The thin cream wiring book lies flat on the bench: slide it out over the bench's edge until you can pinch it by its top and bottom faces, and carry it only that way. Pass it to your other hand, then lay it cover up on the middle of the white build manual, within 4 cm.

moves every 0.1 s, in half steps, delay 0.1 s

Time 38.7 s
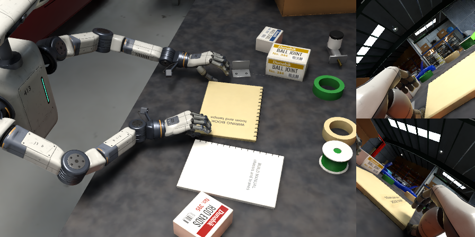C543 R514762522574566512565425512032t515523625i521570625m504570625r488571622l472573609e420738460 L534761595573566482436575516047t515484624i521422625m504423625r487422621l473420609e420731617

Rt510495500e492482520 Le507484484
Re492480520 Le507482482
Re492478522 Lt507498500e509482482
R496504513e492480522 Le509484482
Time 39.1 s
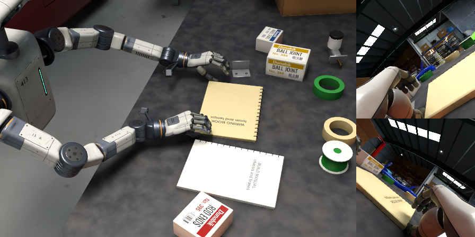C543 R514762522574566512565425512032t515523624i521570625m504570625r488571622l472573609e419733463 L534761596573566482436575516047t515484624i521422625m504423625r487422621l473420609e422726615

Re493486518 Lt507497500e507488484
Re497490515 L503502493e506494489
Le502498491
Rt509495501
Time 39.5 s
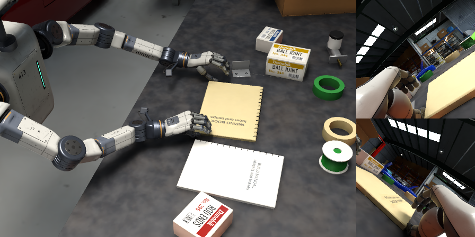C543 R514762522575566512564425512032t516523624i521570625m504570625r488571622l472573609e418729466 L534761596573566482436575516046t515483624i521422625m504423625r487422621l473420609e423722612

Lt506498499
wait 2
R497504517504496501500 L504502491t506499500
R496504521506494501500
R486504523504492501500 L495502493496502501500
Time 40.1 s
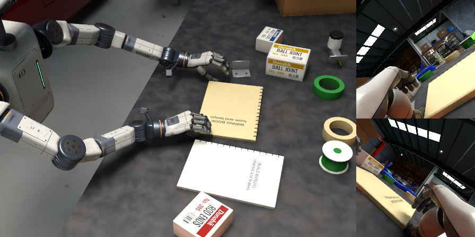C543 R514762522574566513565425512032t515523624i521570625m504570625r488571622l472573609e418729466 L534761596573566482436575516046t515483624i521422625m504423625r487422621l473420609e423722612

R472504526502488502500t510495502 L479504498496504501500t507499501
R446504528502484502500 L456504502498508500500t508499501
R423506533504478501500 L436502508498512500500t510500501
R407506538504474501500t511494501e475512452 L425502512496516501500
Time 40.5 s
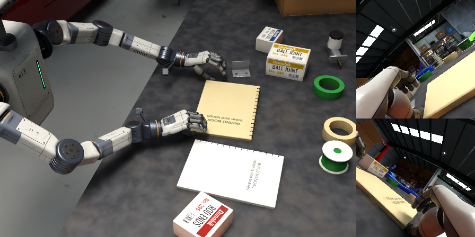C543 R509762524573566518564425516031t514524625i521570625m504570625r488571622l472573609e416730461 L529761597573566480437575518045t512482624i521422625m504423625r487422621l473420609e420720615

R402506539502470500500e477506455 L419502513496518501500t511500500
R402506539502470502500 L415504512496518501500
R399506537502470502500 L413504512496518501500t512500500
R399506537502470502500t512494500e476508468 L413504514496520501500
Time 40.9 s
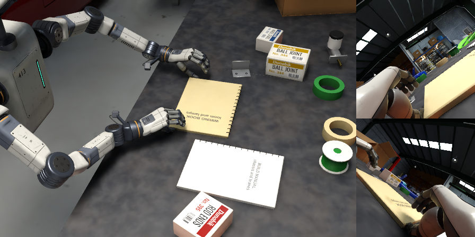C543 R490762530569565532559424527032t514524625i521570625m504570625r488571622l472573609e410731450 L512761601570566471439575526046t512483624i521422625m504423625r487422621l473420609e411710624

R399508537502470502500t512494500e479506474 L411504515496520501500t513500500
R402506531502472502500e475506474 L412504509496520501500t514500500
R400506521503474504500e470508471 L410504497498520502500
R408508497503480504500e462506462 L412504478498520502500t515500500
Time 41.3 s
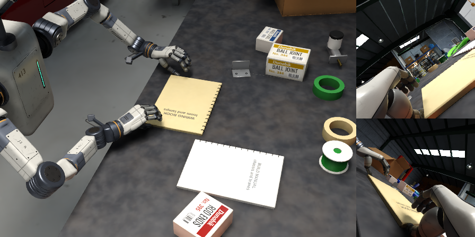C543 R469761536561565545553424539033t515522624i521570625m504570625r488571622l472573609e405732442 L493760605565565461444576534046t512484624i521422625m504423625r487422621l473420609e409697627

R416508475502486502500t511496501e455502454 L417504459496520503500
R424508462502490502500e446498449 L420504444496520501500t516499500
R428506455502492502500t508497501e439494448 L423504437496518501500t517499500
R430506452502494502500e438488451 L425504435496518503500
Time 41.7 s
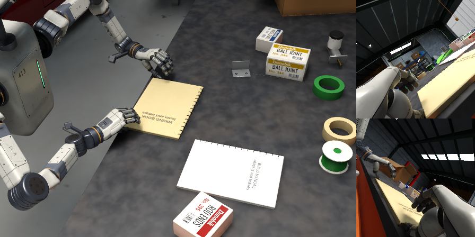C543 R450761530556566551549425544034t517522624i521570625m504570625r488571622l472573609e395731431 L476760598559566453450575542047t512484624i521422625m504423625r487422621l473420609e413688626

R430506452502494502500t507497501e436484453 L422504433496520503500t518498500
R432506452504494499500t506498501e437480457 L425504435496520503500t518498500
R436504453504494499500 L427504437494518503500
R441504456t505504500 L432504442494516503500t518498499
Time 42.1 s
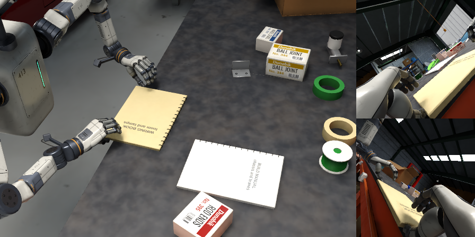C543 R435762518554566553547425546038t518517625i521570625m504570625r488571622l472573609e381726420 L460761586552566446455575549047t514484624i521422625m504423625r487422621l473420609e415683625

R449502465502496502500t505505500 L439504448496514501500
R463502478t504507500 L456502462496512501500
R480500490504496499500t505510499 L472502473
R490498500t505513499 L485502485
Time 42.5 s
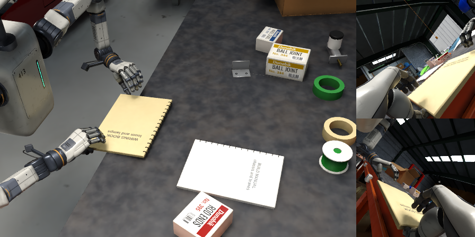C543 R424763509552567554547426548041t516514625i521570625m504570625r488571622l472573609e370719413 L448761576546566441460575553050t517487624i521422625m504423625r487422621l473420609e416683625

Rt506515499 Lt513494500
Rt506516498 Lt513493500
Rt507517498 Lt512492500
Rt507518497
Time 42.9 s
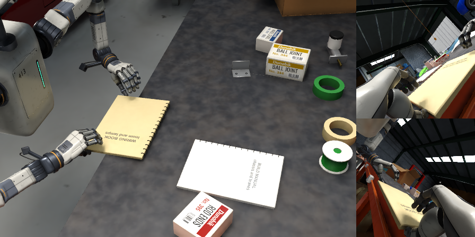C543 R423763508551567554546425548040t514516625i521570625m504570625r488571622l472573609e369718413 L447761575545566440461575554050t517487624i521422625m504423625r487422621l473420609e416683625

R503492506t507519497 L499496496t512492499
R500486500t507512498i500507500m500507500r500507500l500507500 L500492500496500501500t511492499
R497488486 L504494511
R493488475504500497500t506508498 L506498521496498499500t509492499
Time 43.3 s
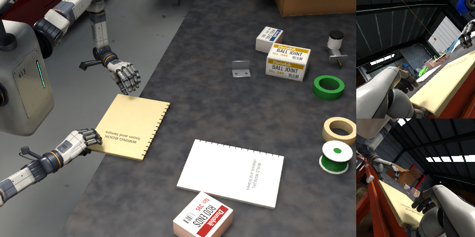C543 R422762507551567555546426548037t515520625i521572625m504572625r488573622l472574609e368717412 L447760575545566440461575554048t518485625i521422625m504423625r487422621l473420609e416682624

R495470472510504490500t503505499 L502508522488492490500t504494500
R497450474515506483500t498494501 L495518519480484481500t496500501
R497440476516506479500t495490501 L493522516477482476500t490505501
R500438478518506478500t495491501 L492522514477482474500t490505500
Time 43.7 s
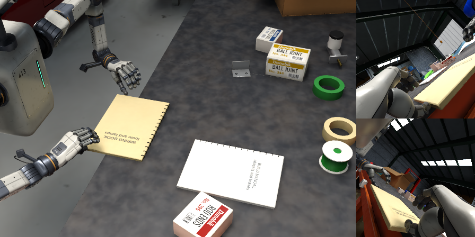C543 R421755501556559557542419542036t520526623i521577625m504577625r488578622l472580609e364711410 L447761579552558437464582545041t526478624i521422625m504423625r487422621l473420609e412689626

R502440477518506478500t497494500 L492522512477482476500t493504500
R500442478518506478500 L492524512477482478500
R500444478519506480500 L492522512477482476500
R500446478519506480500 L493522507477482476500
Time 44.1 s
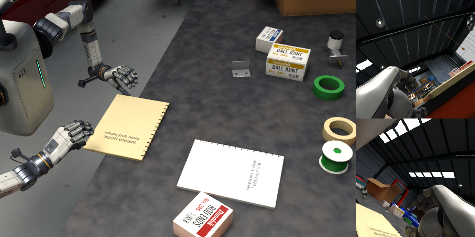C543 R422741496567541561529409529046t516517624i521577625m504577625r488578622l472580609e359707409 L446765582569535437475594525046t516483625i521422625m504423625r487422621l473420609e401708627

R501448475516506479500 L491520494477482476500
R502448477516506479500 L487518476479480477500
R500450478518506478500 L482512450486482480500
R500450478518506478500 L480506426490484481500
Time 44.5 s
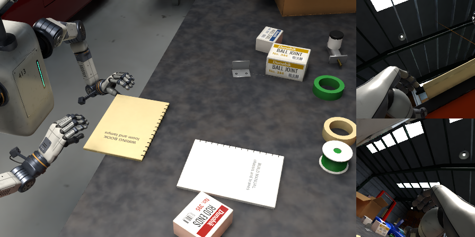C543 R422728491575522562515402516046t515516624i521577625m504577625r488578622l472580609e357705408 L444768581582510444491599506046t515484625i521422625m504423625r487422621l473420609e392725621

R502452477518506478500 L480504416491486485500
R502454479518506478500 L480502414491486485500
R500456480517506481500 L478502417493486485500e487548452
R500454478517508481500 L478504417493486487500
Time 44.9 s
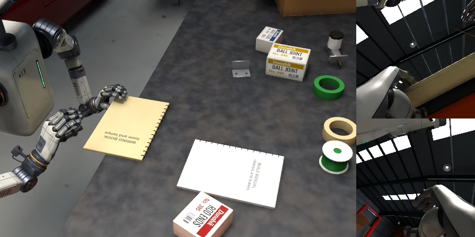C543 R422717487580501561499400502046t515516624i521577625m504577625r488578622l472580609e357705408 L440769564589496454504600498046t515484625i521422625m504423625r487422621l473420609e387737612

R502456479516508479500 L482504424493488487500
R503462481517506481500 L485502434494490489500t500494500i500505500m500505500r500505500l500506500
R501472485513504485500 L489502453497494493500
R500482492508502490500 L493500473499496496500i500505500m500505500r500505500
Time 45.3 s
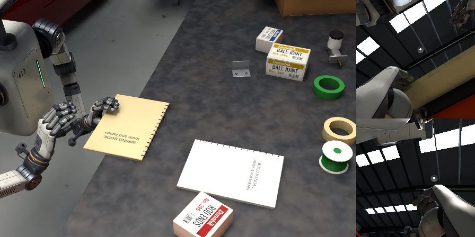C543 R422707482581481555484402490046t515516624i521577625m504577625r488578622l472580609e359706409 L436769548592485464514599494044t515483625i521423625m504424625r487423622l473421609e384747600

R501492496 L496500489t500496499m500501500
Lt500489497i500505499m500502499
R500500500 Lt499500500i500501500m500501500
hold
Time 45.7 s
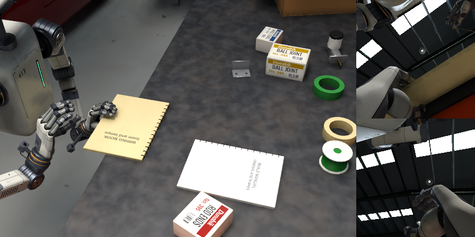C543 R422704480581476554480403487046t515516624i521577625m504577625r488578622l472580609e359706409 L435769544592483466516599494031t516474624i521429625m504428625r487428621l473426609e383748597

Lt500500501i500503500m500503500r500505500l500505500
Li500504500m500504500
Lt500495500i500504500m500504500r500505500l500505500
Lt500496500i500504500m500504500r500505500l500505500
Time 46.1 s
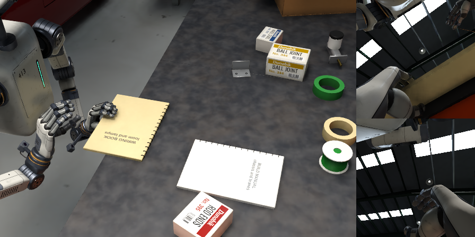C543 R422704481581476554480403487046t515516624i521577625m504577625r488578622l472580609e359706409 L435769544592483465516599494027t515474624i521432625m504432625r487432622l473429609e383748597

Lt500496500i500504500m500504500r500505500l500505500
Lt500496500i500504500m500504500r500505500l500504500
Lt500496500i500504500m500504500r500505500l500504500
Lt500496500i500504500m500504500r500505500l500504500
